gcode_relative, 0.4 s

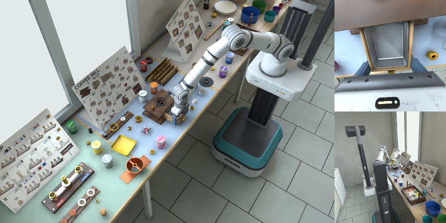R 618 -291 33, 0 0 -100, -100 4 0, 89. Base. Camera 1508 260 1410, -50 -36 -78, -58 81 0

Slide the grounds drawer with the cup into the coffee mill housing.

G91 G1 X-3.8 Y-10.6 Z0.2 A0.1 B0.0 C1.6 S78.9
